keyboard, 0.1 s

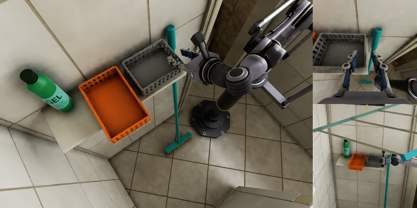R 66 524 350, -46 59 66, 82 -1 57, 40. Camera 579, -1 94 35, 100 1 0

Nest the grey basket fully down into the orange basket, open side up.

> x40
